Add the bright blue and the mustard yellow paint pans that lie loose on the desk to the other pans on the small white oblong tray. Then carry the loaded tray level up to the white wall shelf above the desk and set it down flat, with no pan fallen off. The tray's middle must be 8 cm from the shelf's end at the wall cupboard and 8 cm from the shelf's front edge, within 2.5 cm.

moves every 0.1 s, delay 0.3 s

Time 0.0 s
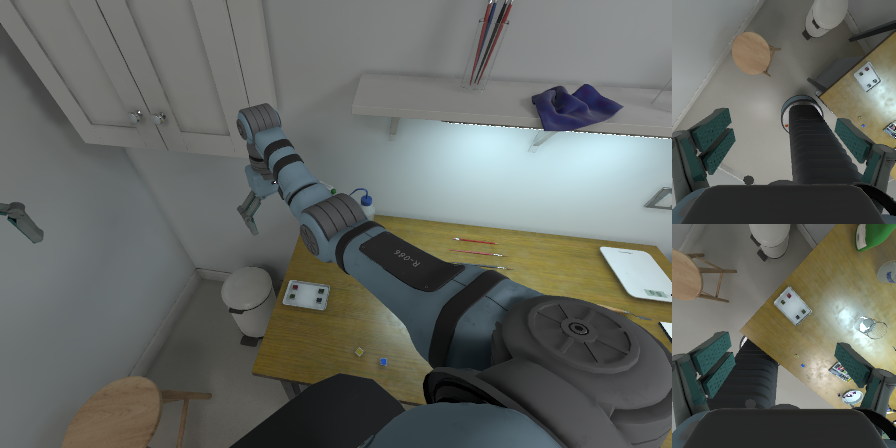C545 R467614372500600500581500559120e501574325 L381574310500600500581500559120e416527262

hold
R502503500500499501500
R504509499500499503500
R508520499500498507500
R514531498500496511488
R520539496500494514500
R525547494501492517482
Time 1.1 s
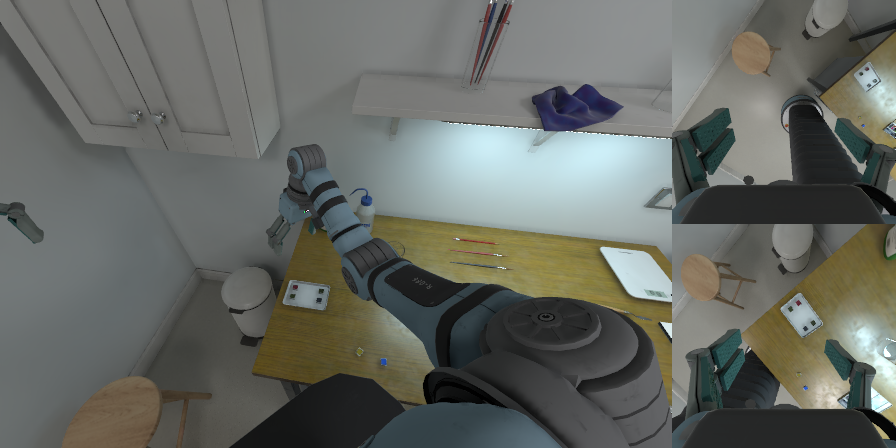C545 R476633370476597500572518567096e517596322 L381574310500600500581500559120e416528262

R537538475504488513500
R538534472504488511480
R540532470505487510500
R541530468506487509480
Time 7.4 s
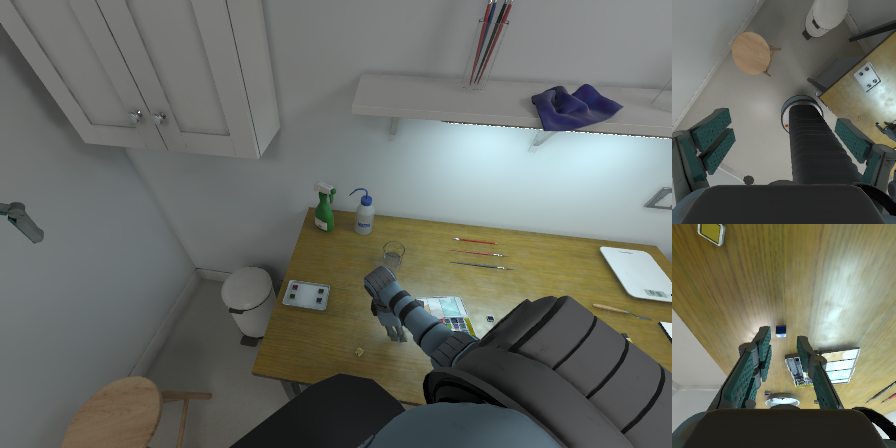C545 R546693339533594494518500598034e554621292 L381574310500600500581500559120e415528262

R501514497500496500500
R501513498500497500500
R500509499
R500505500
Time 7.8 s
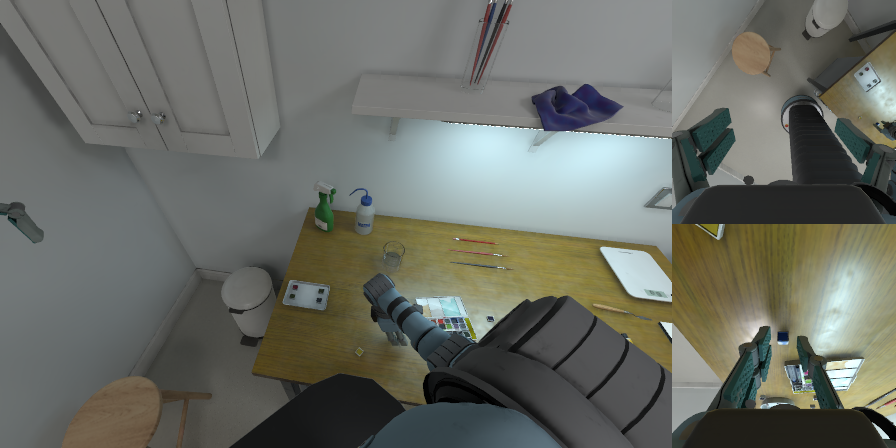C545 R547699338534594495512501599034e552622291 L381574310500600500581500559120e415528262

R500501500
hold
hold
R500500500501500500475
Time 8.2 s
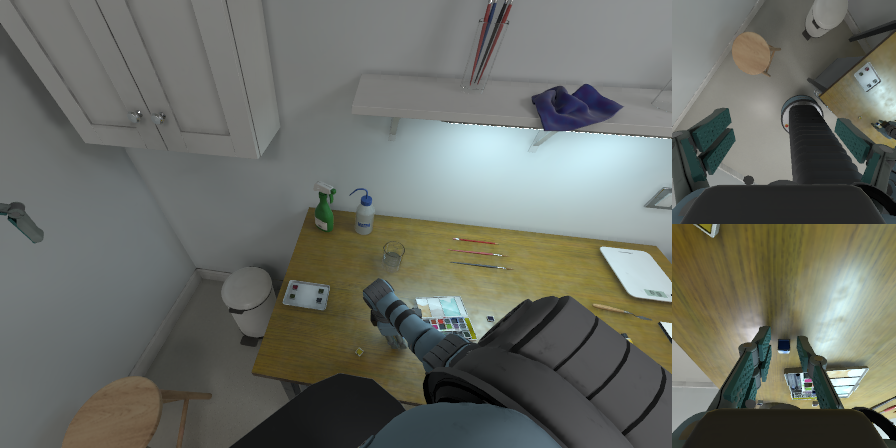C545 R547702338534594496511500599034e551622292 L381574310500600500581500559120e415528262

hold
hold
hold
hold
hold
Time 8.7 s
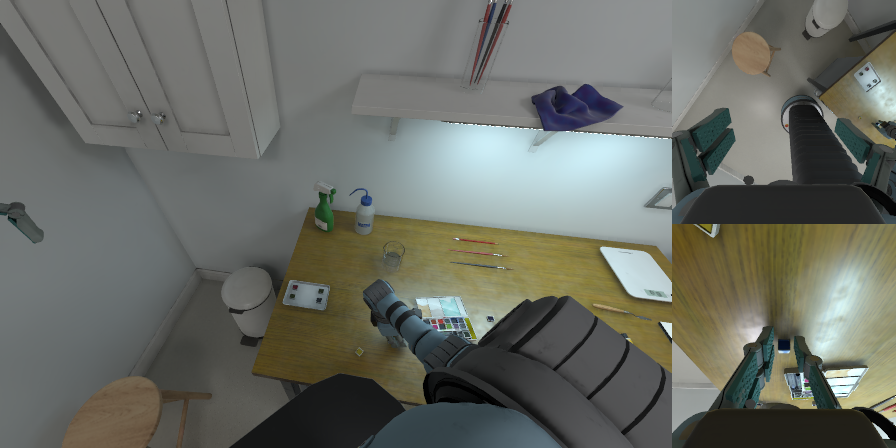C545 R547702338534594496511500599016e551622291 L381574310500600500581500559120e415528262

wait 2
R500496500
R499492500500500501500
R496485502500500503500
R490480506500500505500
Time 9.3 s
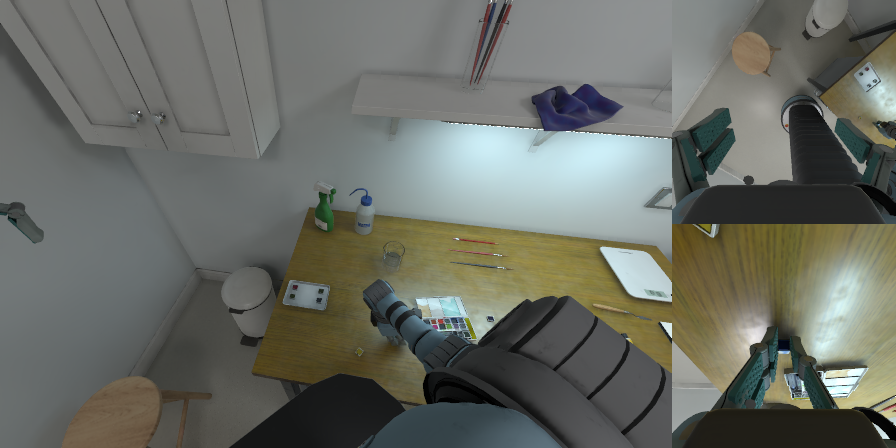C545 R547702338534594496511500599015e551622291 L381574310500600500581500559120e415528262

R481477511500500508500
R473475517500501512500
R466473522501501516500
R460473524501501519500
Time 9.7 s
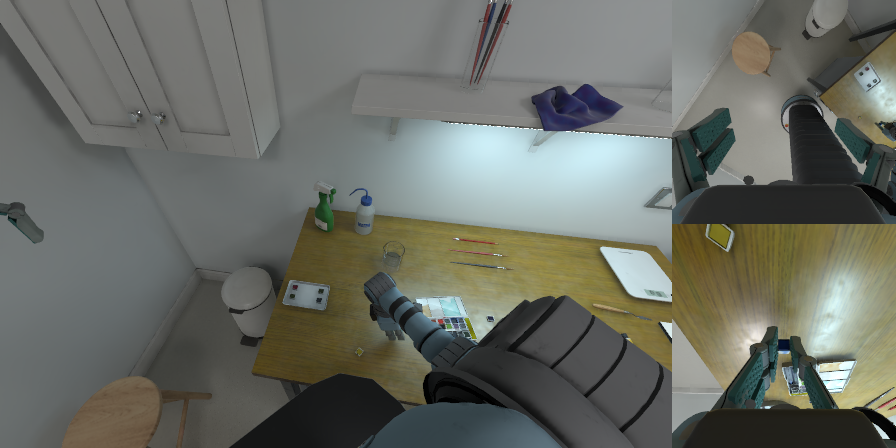C545 R544695340529596498511499599015e554622291 L381574310500600500581500559120e415528262

R456473526502501521500
R455474526503501522500
R456473527503501521500
R456473527503501521500
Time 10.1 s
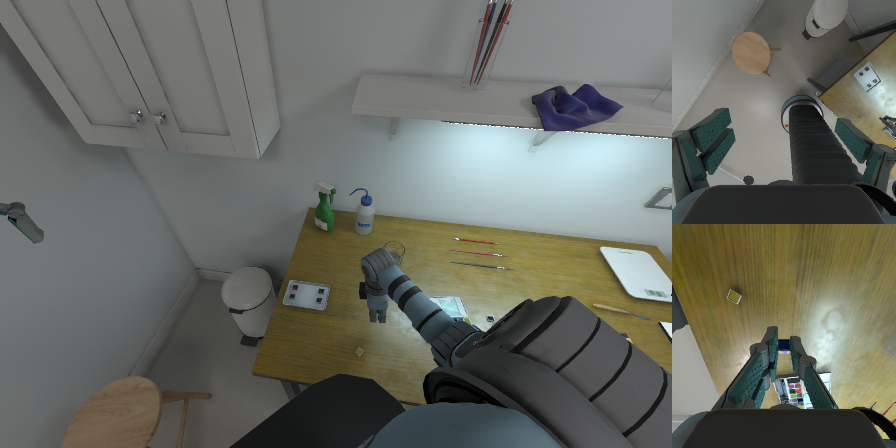C545 R529684349507600499512500599015e555620296 L381574310500600500581500559120e415528262

R456474526503501521500
R454473527504501521500
R454473526504501521500
R457475525504501521500
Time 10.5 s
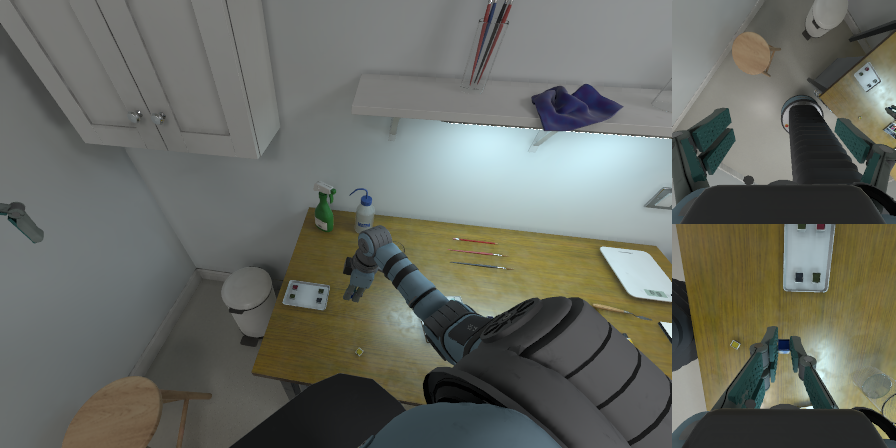C545 R511673359478598503514500599015e553616304 L381574310500600500581500559120e415528262

R460477522503501519500
R466480518503501516500
R476486512503501511500
R486492507502501507500
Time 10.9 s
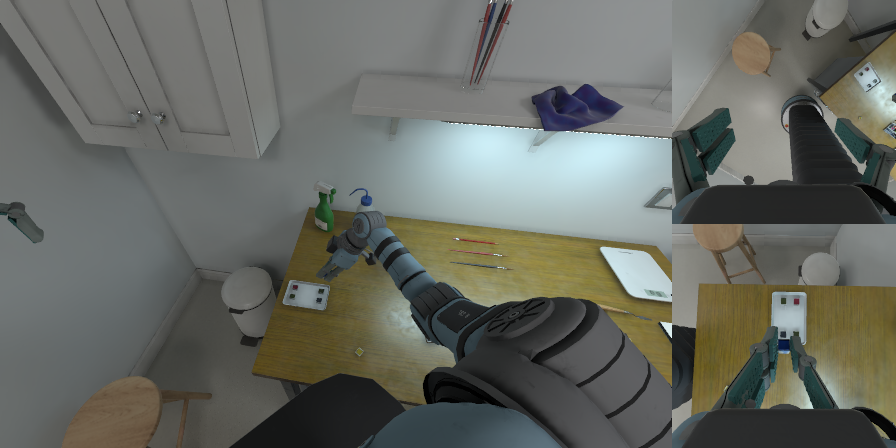C545 R492663370452587507515500599015e547612311 L381574310500600500581500559120e416528262

R492495503501500504500
R497498501500500502500
R499499500500500501500
hold
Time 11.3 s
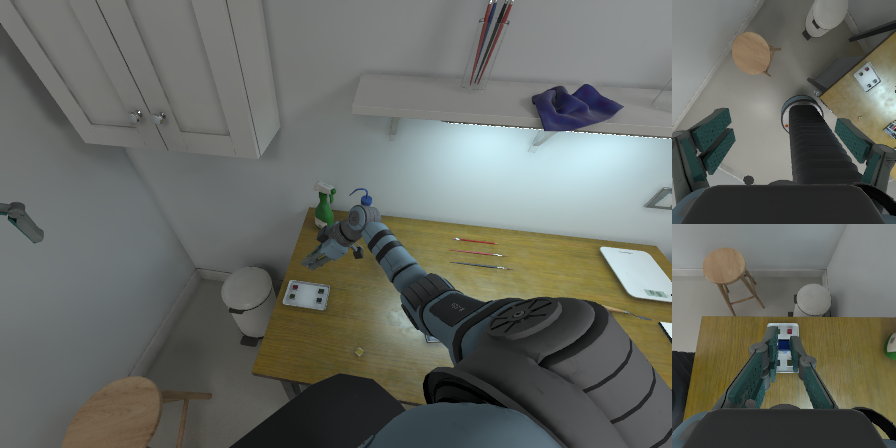C545 R483658375440579510516500599015e543610314 L381574310500600500581500559120e416528262

hold
hold
R500502500 L500501499
R500506500e500506500 L500505499e500504499
R500512500e501513500 L500512500e500513500
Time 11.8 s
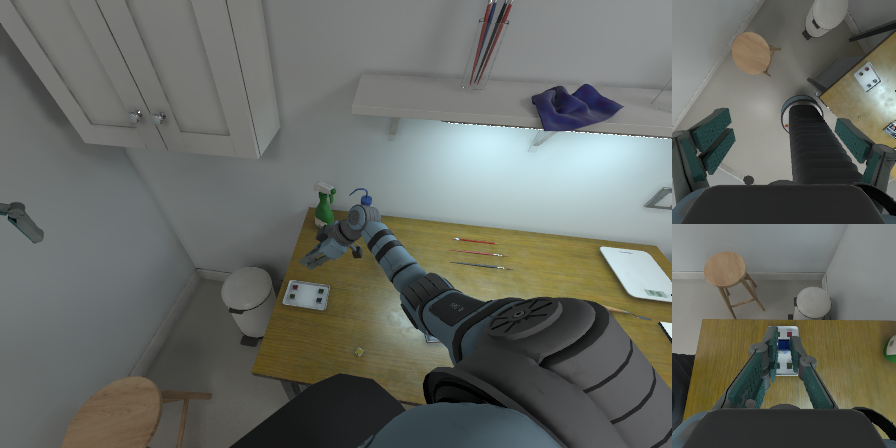C545 R483657375439579510516500599015e543610314 L381574310500600500581500559120e415528262

R500519500e501520499 L501520500e500519500
R500524500e500522500 L501524500e500521500
R500525500e500523500 L500525500e500523500
R500524500e500523500 L500524500e500524500
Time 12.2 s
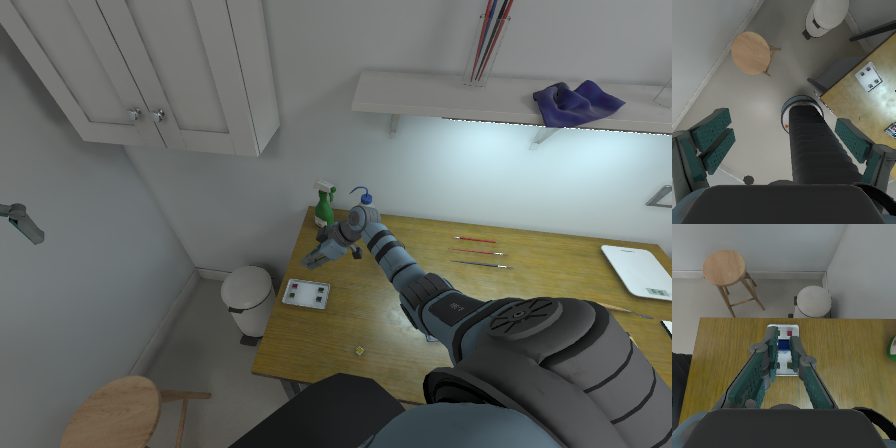C545 R483658375439579510516500599015e542610315 L381575310500600500581500559120e415528262

R500524500e500523500 L500524499e500524500
R500522500e500523500 L500522499e500523500
R500522499e500523500 L500522499e500523500
R500522499e500523500 L501522499e500523500
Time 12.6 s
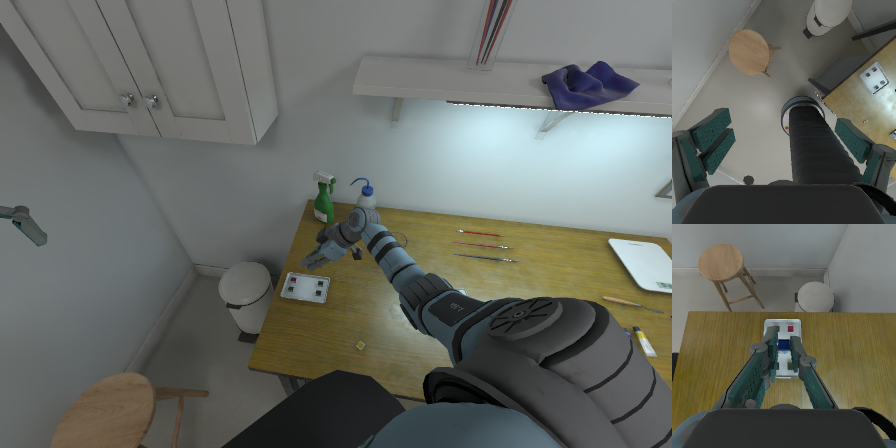C545 R483659375439579509516500599015e542609314 L381576310500600500581500559120e416526262

R500523500e500523500 L501523499e500523500
R500523500e500523500 L500523500e500523500
R500523500e500523500 L500523500e500523500
R500520500e501522500 L500520499e500521500
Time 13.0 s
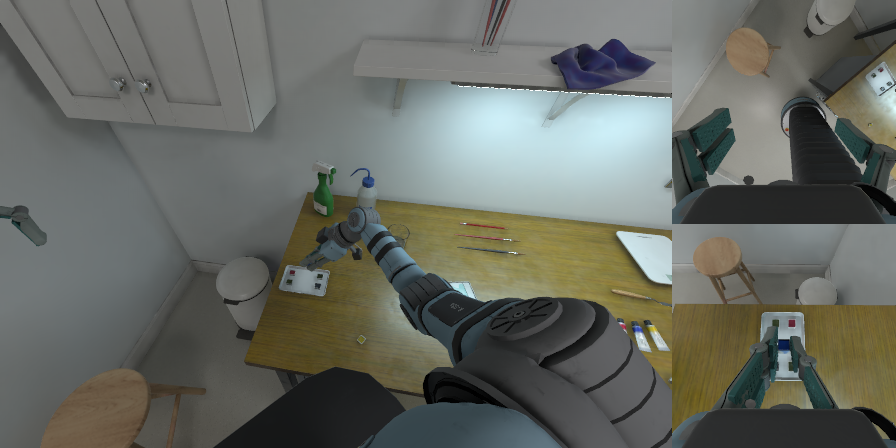C545 R483659375439579509516500599015e542610314 L381576310500600500581500559120e416528262

R500515500e502521500 L501515499e500521500
R500508500e502513500 L500508499e500513500
hold
hold
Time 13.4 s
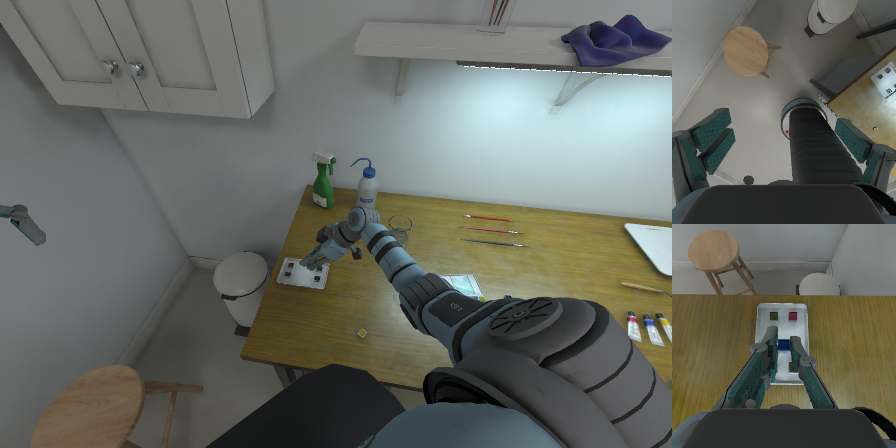C545 R483658375439579509516500599015e542609314 L381575310500600500581500559120e416526262

R501500499
hold
hold
R497502500
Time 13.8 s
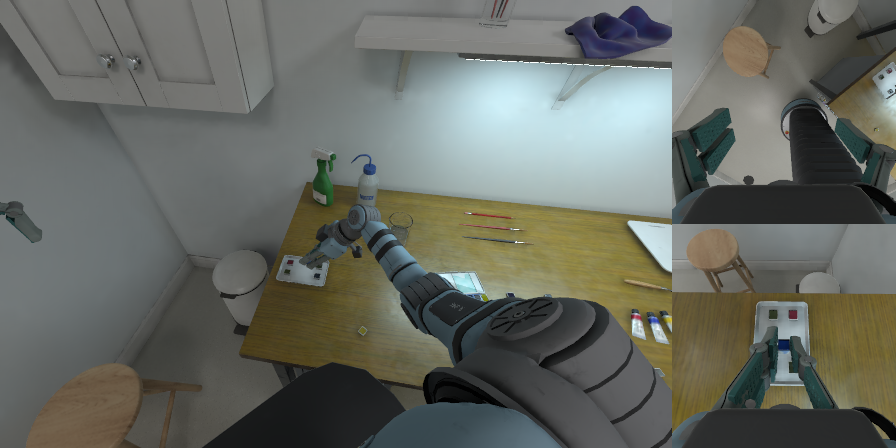C545 R483657375439579510516500599015e543610315 L381574310500600500581500559120e415527262

R494504500
R489506500
R486508500
R486511501
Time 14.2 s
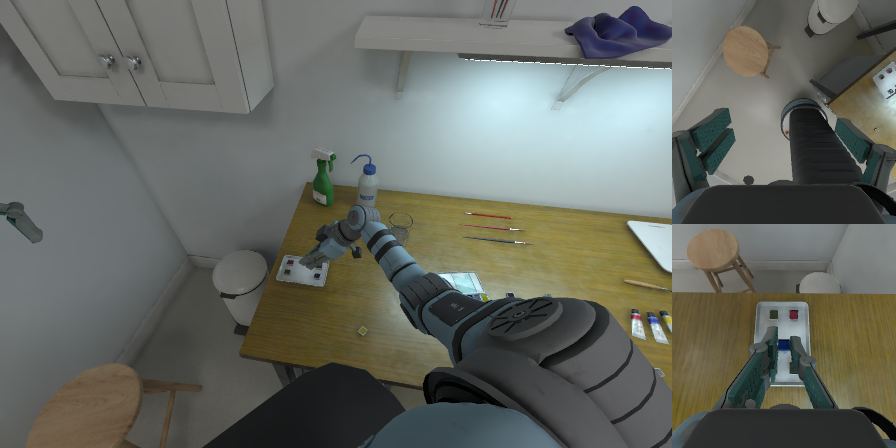C545 R482658375439579509515500599015e542610315 L381574310500600500581500559120e415528262

R488513500
R493511500
R497509500 L501500500
R500506500500501500500
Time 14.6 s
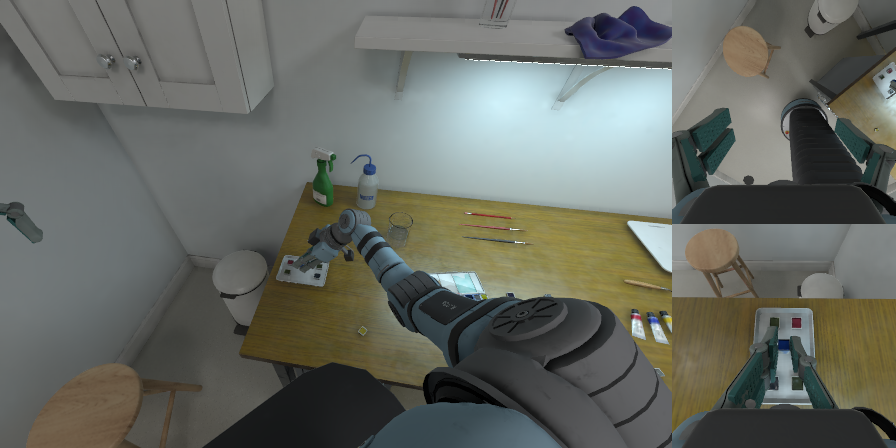C545 R477662375439579509515501599015e537609315 L381574310500600500581500559120e416528262

R500503500500501500512
hold
hold
hold
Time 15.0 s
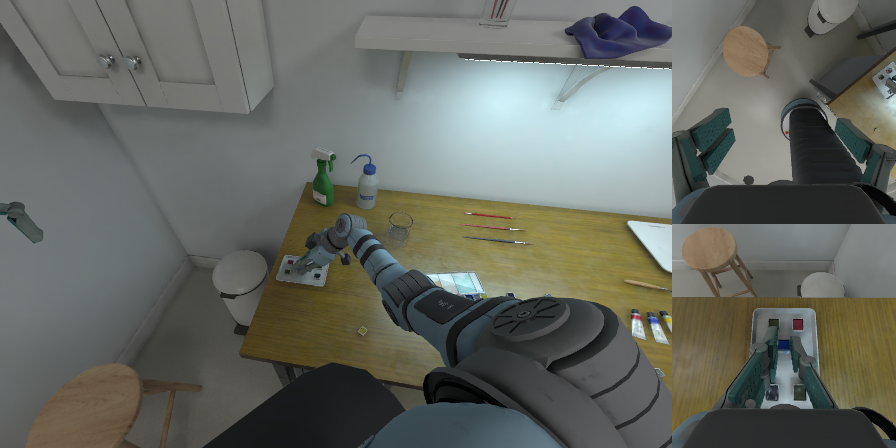C545 R475665375439579510516500599015e534609315 L381574310500600500581500559120e416527262

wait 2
R501497500
R501493499
R504489496
R509488492499502500503
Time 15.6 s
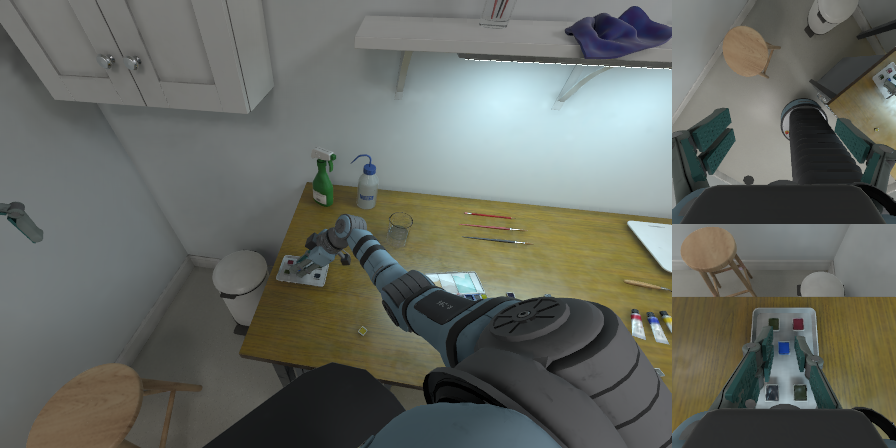C545 R475665375439579510516500599028e535609315 L381574310500600500581500559120e416527262

R517489484498504500500
R524491476496506500503
R531495469495508500500
R535499464495510500503
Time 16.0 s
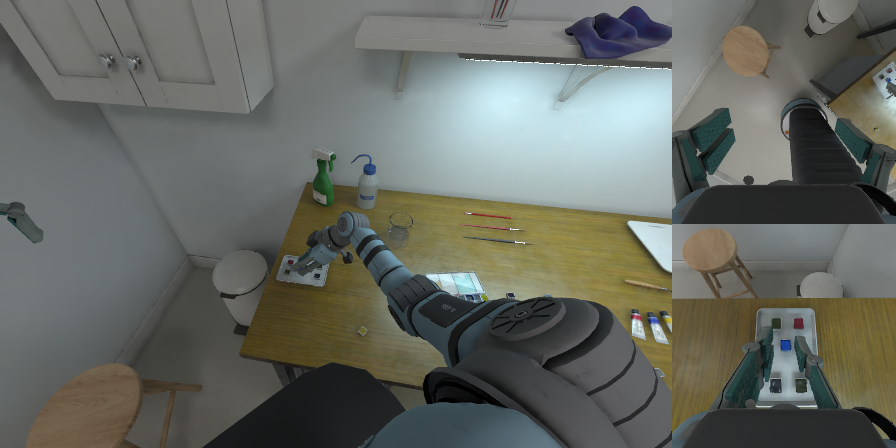C545 R477661373440579511518500598030e538611313 L381574310500600500581500559120e416527262

R537500460495512500500
R536500460494514501500
R535500460494515501500
R535500460495515501500
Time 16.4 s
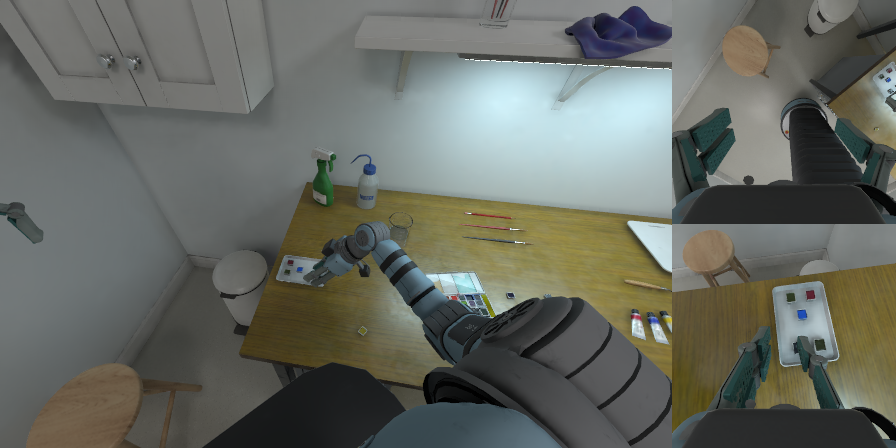C545 R492658359443580515532505595036e561617299 L381574310500600500581500559120e415528262

R536500460495514500500
R535500461495513500500
R533500464495512500500
R527500470496509501500
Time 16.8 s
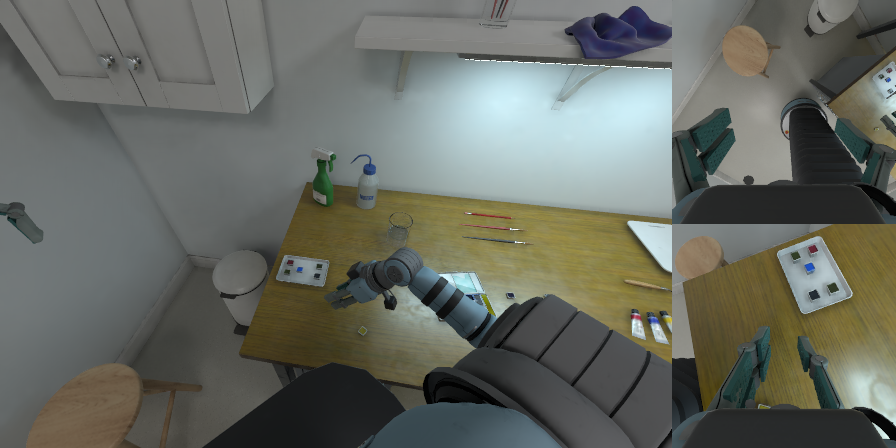C545 R507658343446581523553511584036e584610287 L381574310500600500581500559120e415528262

R519501479497505500500
R512501488498503500500
R506501494
R503500497
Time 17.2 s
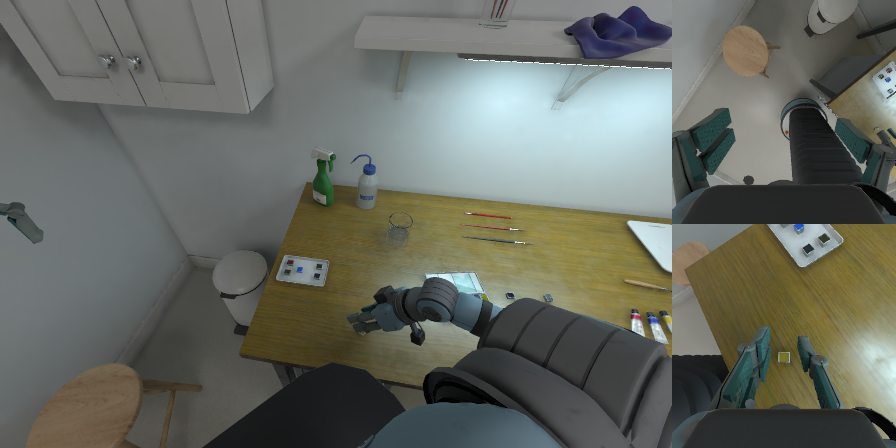C545 R520657329450582527565515574036e599597282 L381574310500600500581500559120e415528262

R501500499
hold
hold
hold
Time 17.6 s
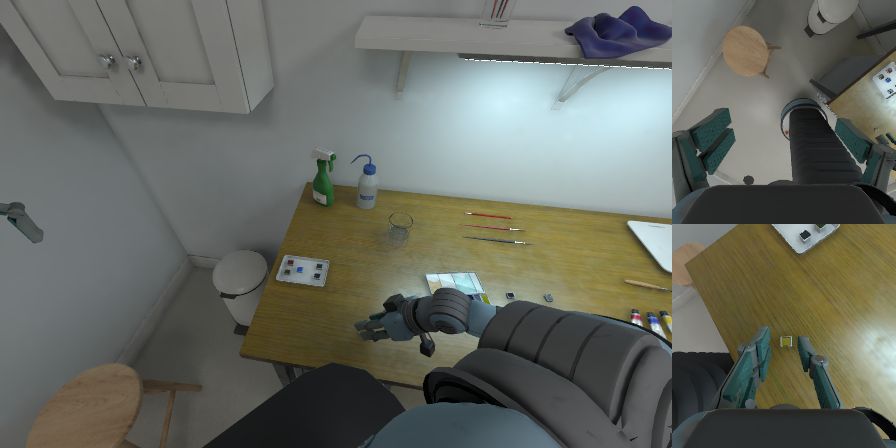C545 R522657327451583527567516573036e601595282 L381574310500600500581500559120e416527262

R499503501
R497507502500499500500
R496512503500498500500
R496515504500497500500
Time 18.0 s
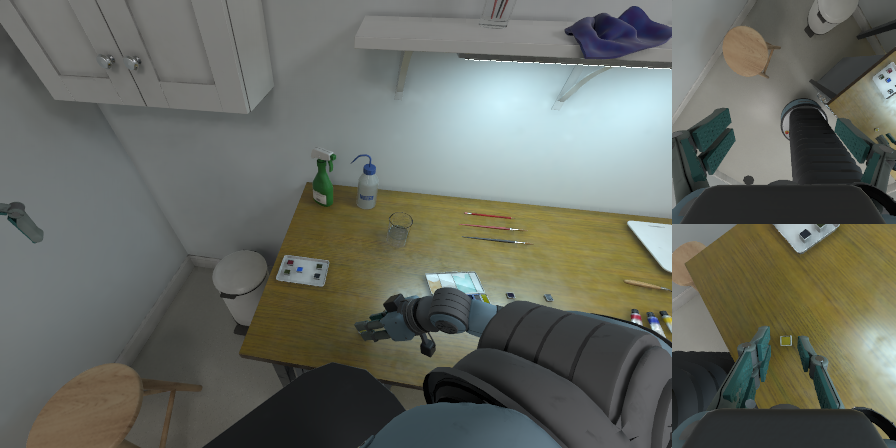C545 R522658327451583527567516573036e601595282 L381574310500600500581500559120e416527262

R497515503
R498513502500498500500
R499508500
R500505500
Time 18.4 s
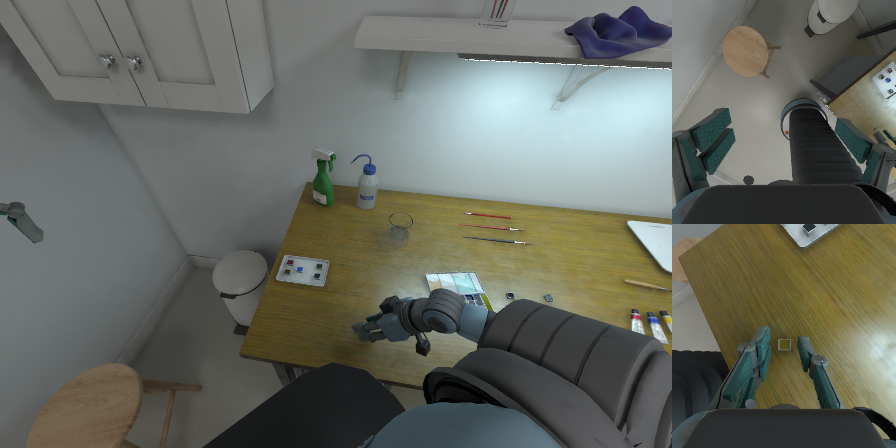C545 R520663328450583525564516575036e597601279 L381574310500600500581500559120e416527262

R500502500
hold
hold
R500500500500500500472
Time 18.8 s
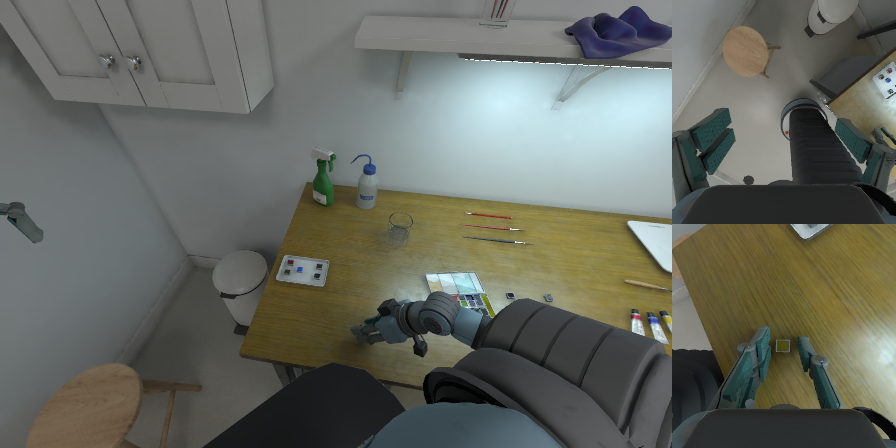C545 R520666329449583525563516576036e594604277 L381574310500600500581500559120e416527262

hold
hold
hold
hold
hold
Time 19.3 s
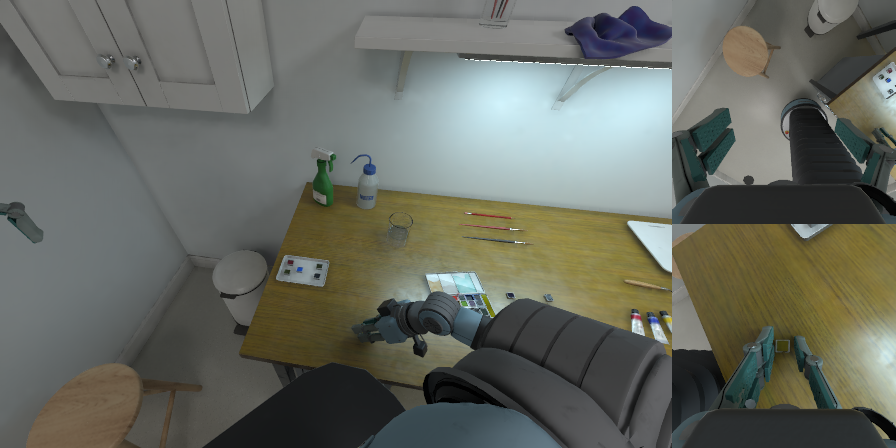C545 R520666329449583525563516576018e594604277 L381574310500600500581500559120e416527262

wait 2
R500496499
R499492500
R496488505500498500500
R492487511499496500500
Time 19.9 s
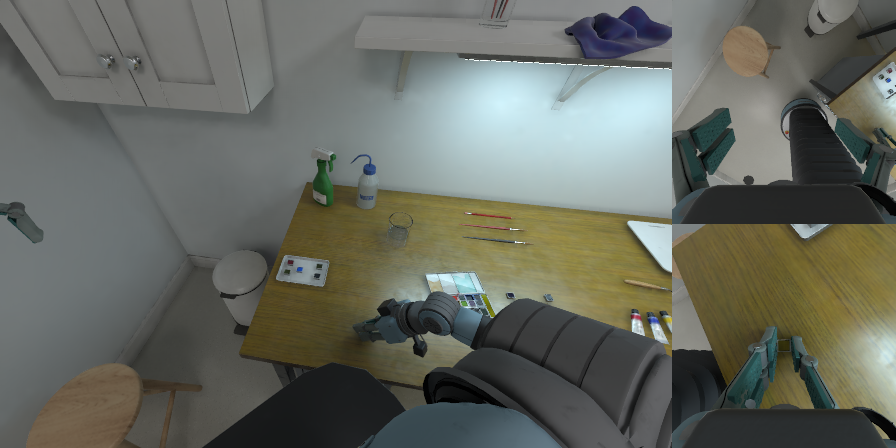C545 R520666329449583525563516576018e594604277 L381574310500600500581500559120e416527262

R484488521499493500500
R478491530499489501500
R473495538498486501500
R469498543498484501500
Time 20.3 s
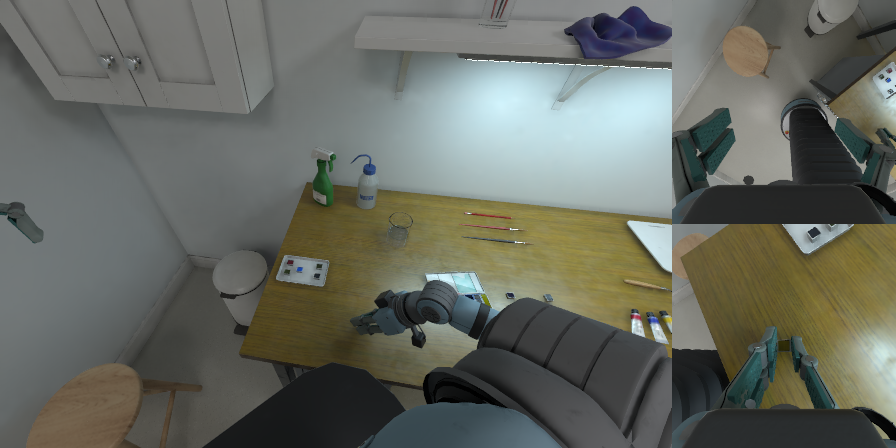C545 R516661333448583521559517579018e592604284 L381574310500600500581500559120e415527262

R467499545499484501500
R466499545500485501500
R466498544501487500500
R465496542502488499500
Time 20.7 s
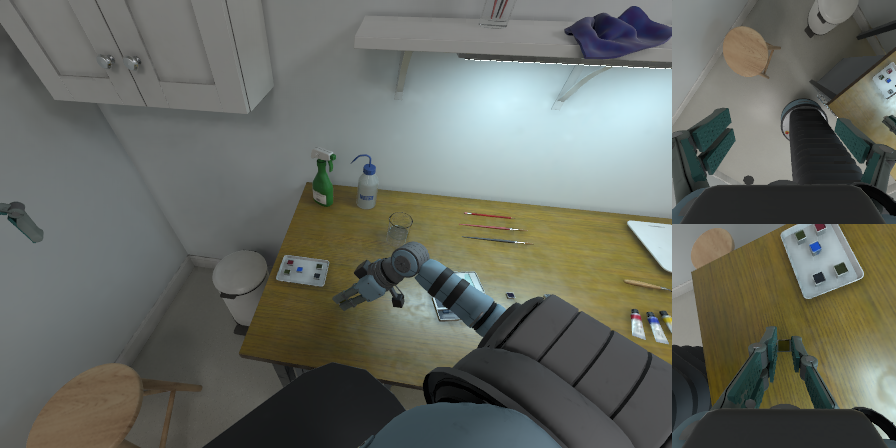C545 R504660350443582505539521590018e572613299 L381574310500600500581500559120e416527262

R467495537504490498500
R472495531505493498500
R481496522505496498500
R488497514504498498500
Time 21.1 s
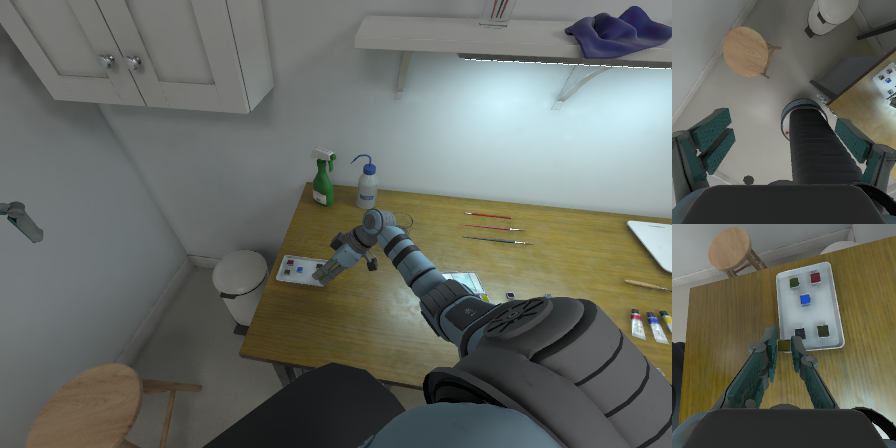C545 R491659366442581494521522595018e551611312 L381574310500600500581500559120e416527262

R495499507
R498500503
hold
hold
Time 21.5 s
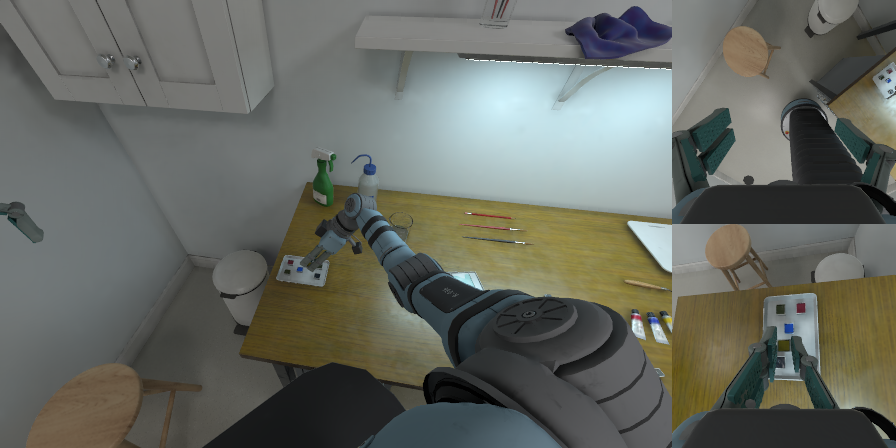C545 R483657374444583495516517597018e537604321 L381574310500600500581500559120e416527262

hold
R499503500
R499507500
R498511501
R498514502501500500500
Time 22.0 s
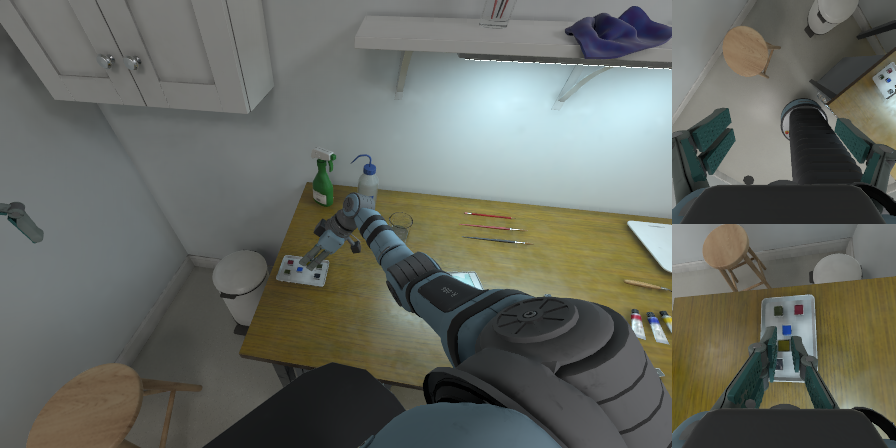C545 R482658374444583495516516597018e536603321 L381574310500600500581500559120e416527262

R498514501
R498512501
R499508501
R500504500500500499512
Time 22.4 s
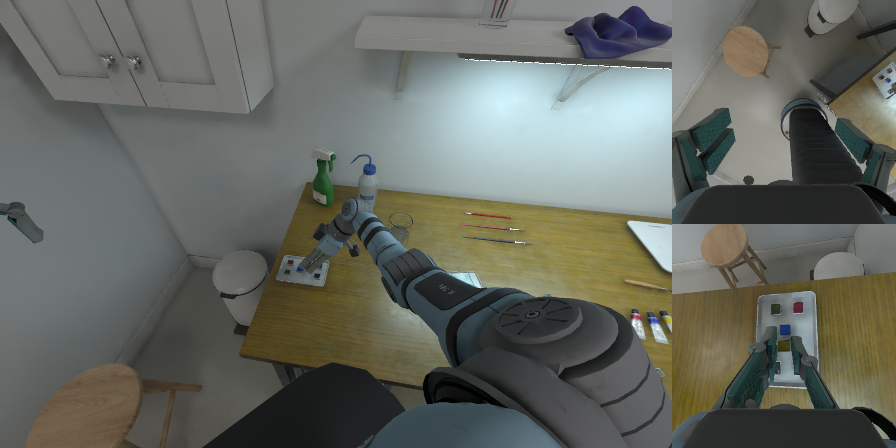C545 R482663375444582495516517597018e534602322 L381574310500600500581500559120e416527262

hold
R501500500
hold
R500500500
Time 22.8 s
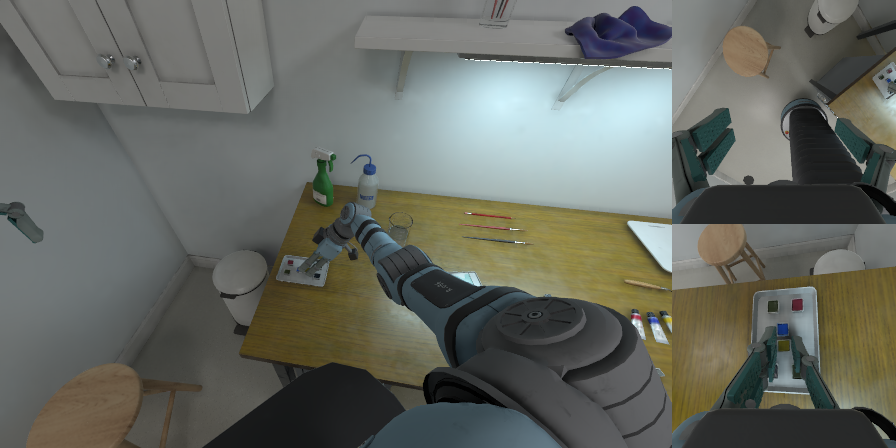C545 R481666375444583495516516597030e532601323 L381574310500600500581500559120e416527262

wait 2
R500496500
R501493500501500501540
R503490499502501502540
R505489498503501503540
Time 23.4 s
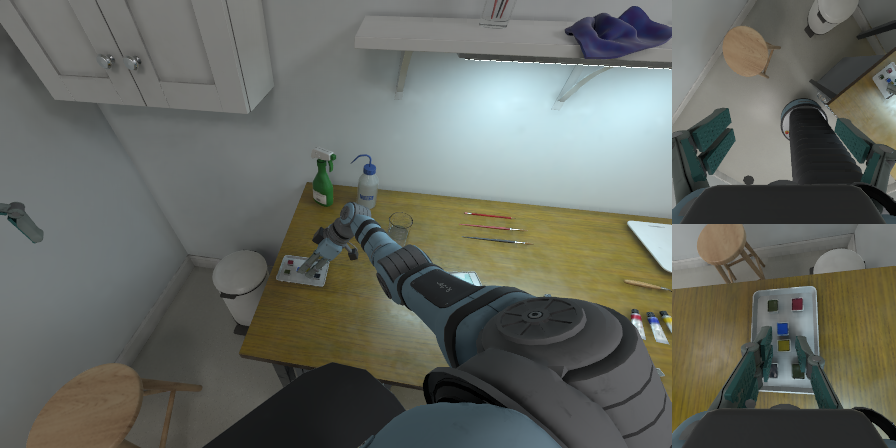C545 R481666375444583495516516597030e532601323 L381574310500600500581500559120e416527262

R507491498504501505540
R508495497504500507540
R507498497504500506530
R505500498503500505500
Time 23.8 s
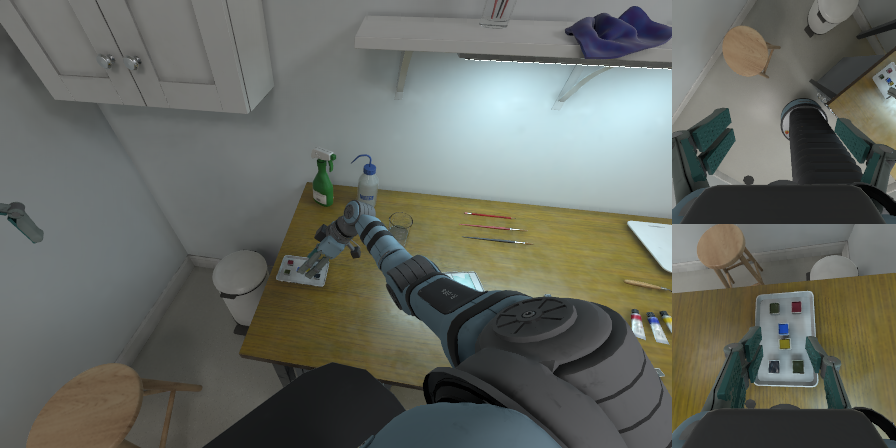C545 R483661375441581500517512598076e538606319 L381574310500600500581500559120e416528262

R503501499
hold
hold
R500500500501500500500
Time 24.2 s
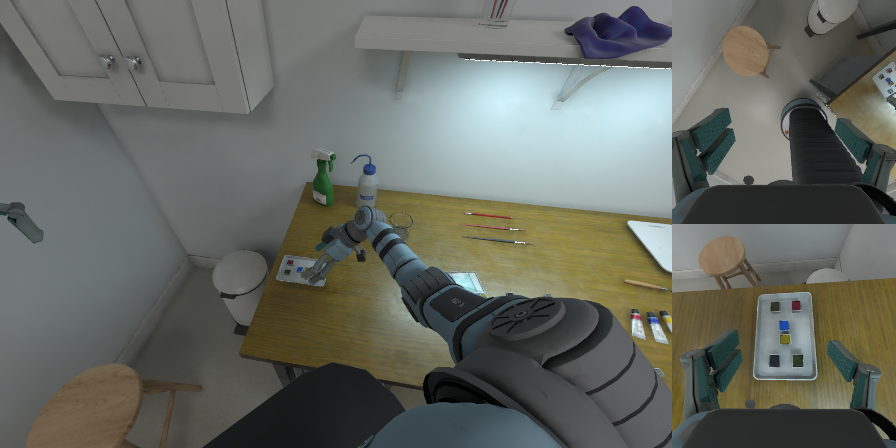C545 R485661374436577503516509598106e544608316 L381574310500600500581500559120e415527262

hold
hold
hold
R499503500
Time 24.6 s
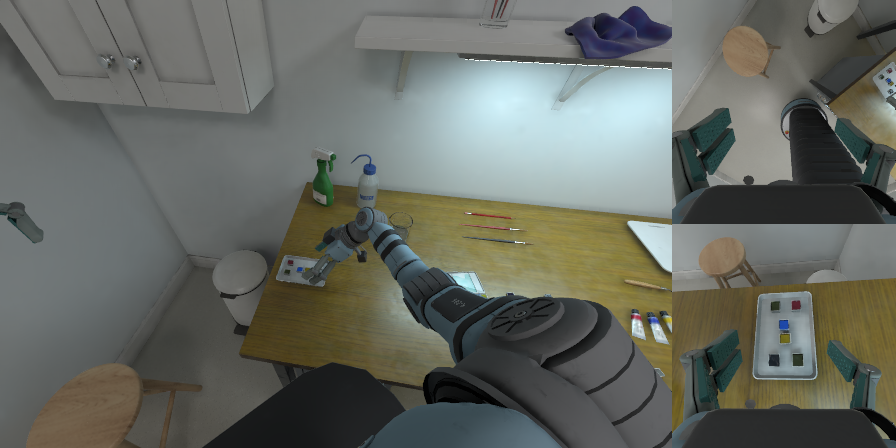C545 R486661374436577504516509598106e544609316 L381574310500600500581500559120e416527262

R497505500
R495508500
R495511500
R496513500
R498511500
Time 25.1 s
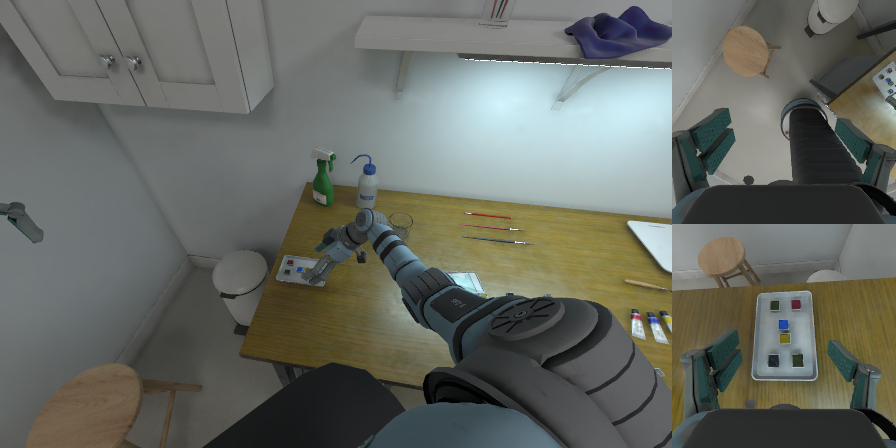C545 R485662374436576504516509598106e543609316 L381574310500600500581500559120e416527262

R499507500500501500500
R500504500
hold
hold
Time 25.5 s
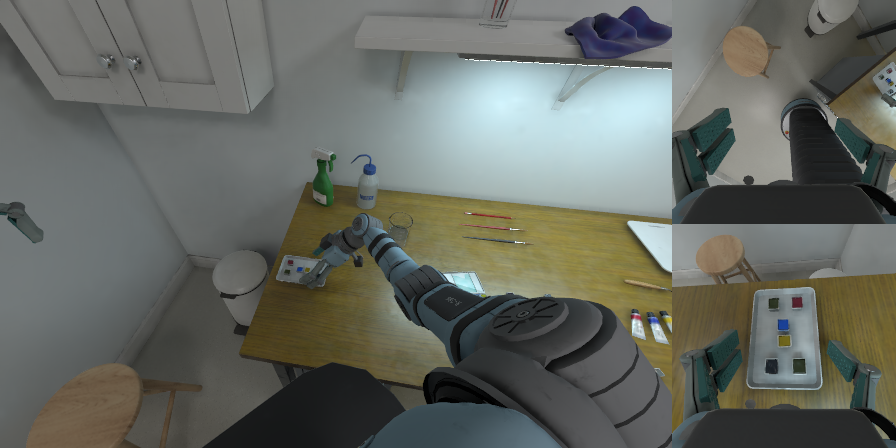C545 R483667374436576504516509598106e540608317 L381574310500600500581500559120e416527262

hold
R500500500500500500476
hold
hold
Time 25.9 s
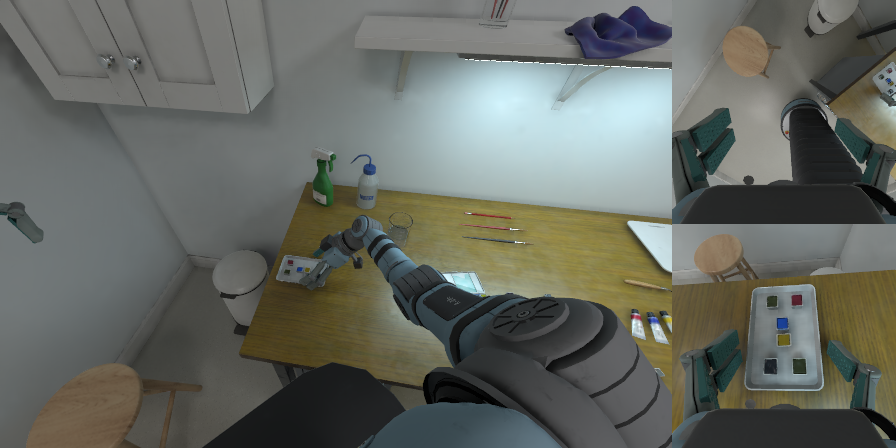C545 R483668374436576504517509598106e539608317 L381574310500600500581500559120e416527262

hold
hold
hold
hold
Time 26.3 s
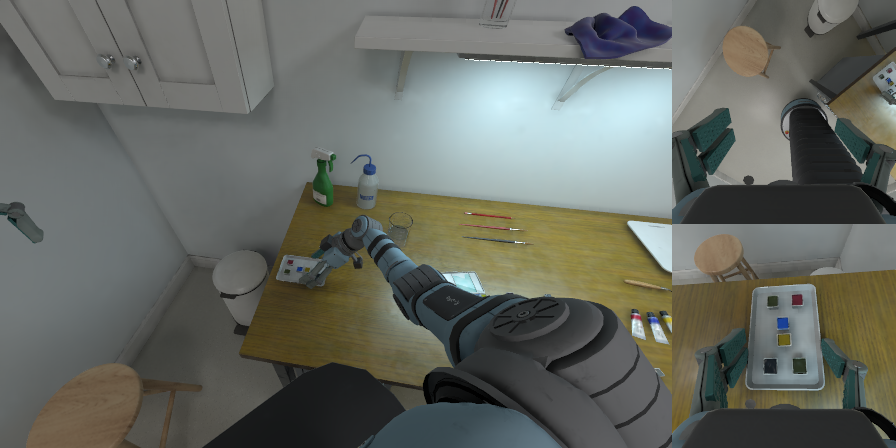C545 R483668374435576504517509598092e539608317 L381574310500600500581500559120e416527262

hold
R500498500 L500498500
R500493500e500493500 L500493500e500493500
R500486500e499485501 L500486500e500483499
R500478500e500478501 L500478500e500478500
R500473499e502478499 L500474499e499484502
R500472499e502478499 L500473499e498486502
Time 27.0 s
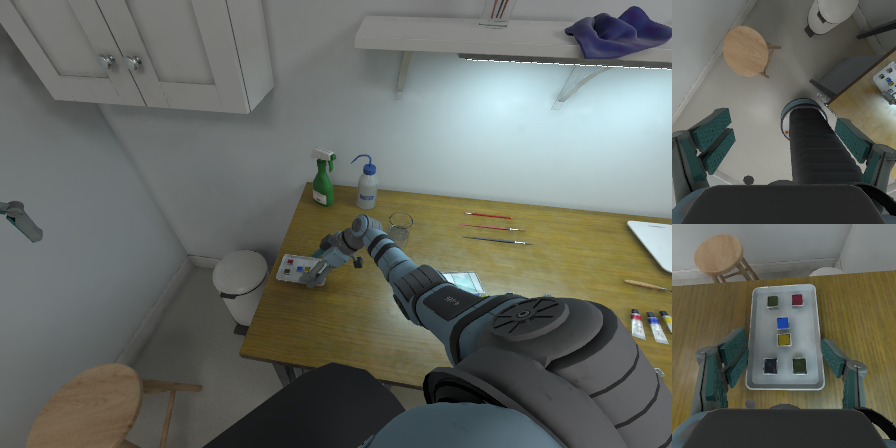C545 R483668374436576504517509598092e540608317 L381574310500600500581500559120e416528262

R500476499e501478500 L500477500e499482501
R500477499e500477500 L500478500e500480500
R500476500e500477500 L500476500e500478500
R500478500e500477501 L500478500e500477500
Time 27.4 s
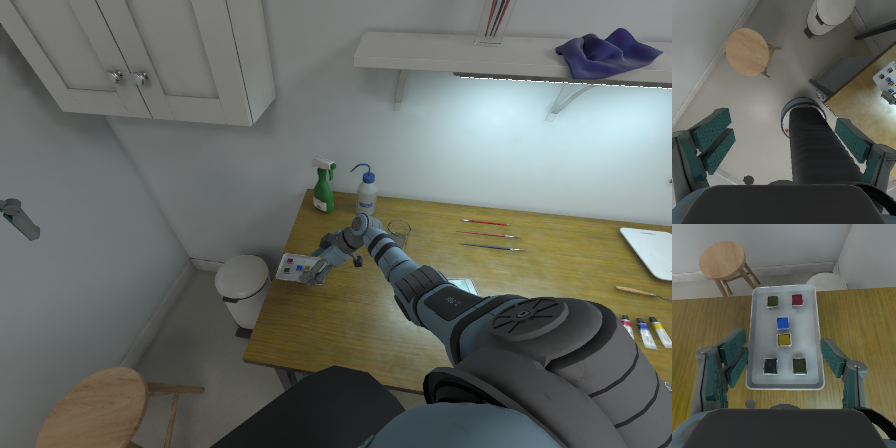C545 R483666374436576504517509598092e540607317 L381572310500600500581500559120e415528263

R500479500e499477501 L500479500e500477500
R500478499e500477500 L500478500e500477500
R500478499e500478500 L500478500e500477500
R500480499e499477501 L500481500e501474499
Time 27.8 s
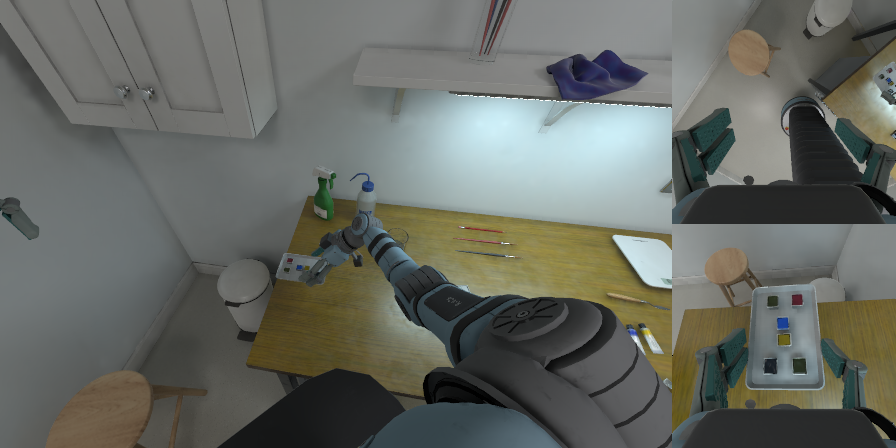C545 R483666374436576504517509598092e540606317 L381572310500600500581500559120e415528263

R500486500e497478502 L500486500e502471498
R500493500e498487501 L500493500e501481498
hold
hold
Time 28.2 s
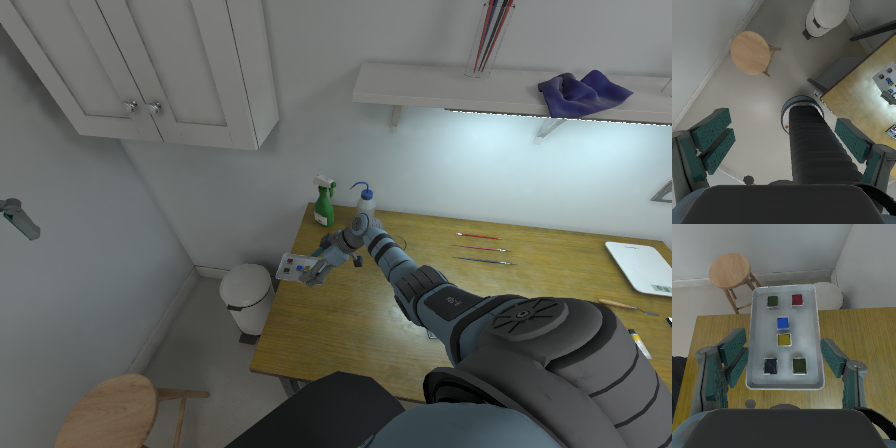C545 R483667374435576504516509598092e539606317 L381573310500600500581500559120e415527262

hold
hold
R501495500
R501490501500502500500
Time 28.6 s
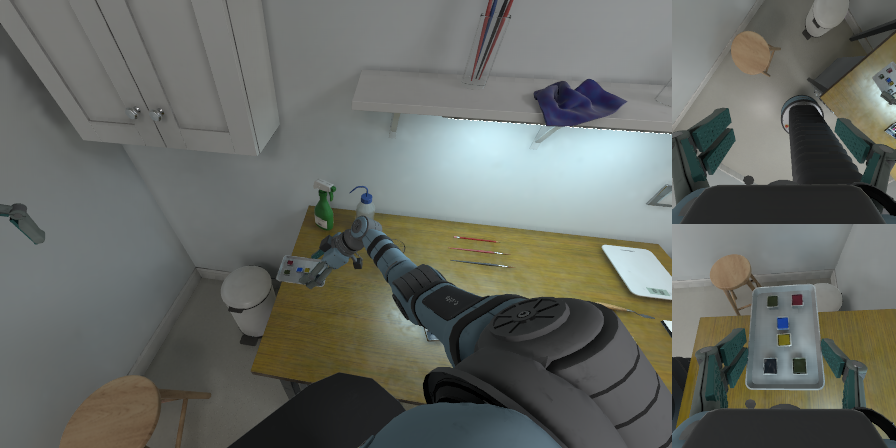C545 R483668374436576504517509598092e539608317 L381574310500600500581500559120e416527262

R501483503500504500500 L500499499
R501477504500505501500
R501468506500507501500
R502462508500509501500
